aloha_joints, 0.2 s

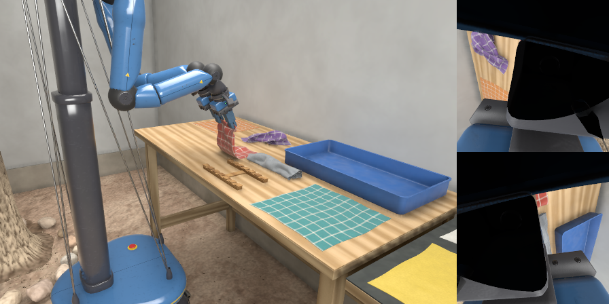R joints 9 -17 125 6 -83 -98, 414 -243 152, 43 4 -90, 90 -1 43, 2. L joints -56 11 95 -20 -89 -37, 414 -145 153, 44 -4 -89, -90 0 -45, 4. Torso joints 783. Base. Camera -301 -1316 478, 52 79 -32, 84 -54 1
[-0.981, 0.198, 1.660, -0.354, -1.554, -0.650, 0.04, 0.152, -0.303, 2.190, 0.106, -1.450, -1.713, 0.02, 0.783, 0.000, 0.000, 0.000]

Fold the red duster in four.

[-0.992, 0.185, 1.656, -0.355, -1.547, -0.634, 0.00, 0.151, -0.326, 2.180, 0.097, -1.423, -1.708, 0.00, 0.783, 0.000, 0.000, 0.000]
